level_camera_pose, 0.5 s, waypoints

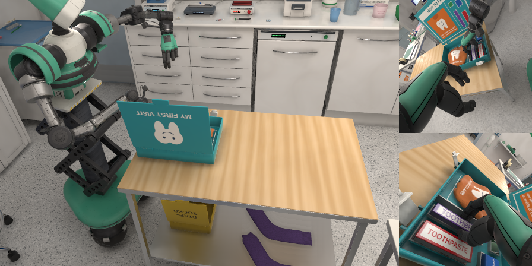R -205 904 1197, 12 99 -2, 97 -12 -21, 21, tips 15 28 124, 23 65 125, 6 63 124, -10 43 56, -22 42 50. L -201 721 1488, -1 100 1, -12 -1 99, 40, tips 15 -19 124, 24 -74 126, 7 -74 125, -10 -40 66, -21 -39 59. Base. Camera 1739, -4 62 79, 100 6 0
R449726549512599498597488479021t500500500i500500500m500500500r500500500l500500500 L450680622499600501488499599040t500500500i500500500m500500500r500500500l500500500 B500500500

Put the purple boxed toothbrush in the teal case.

R449723549512599498597488479024i500499500m500504501r500499500l501500501 Lt500500501l500500499
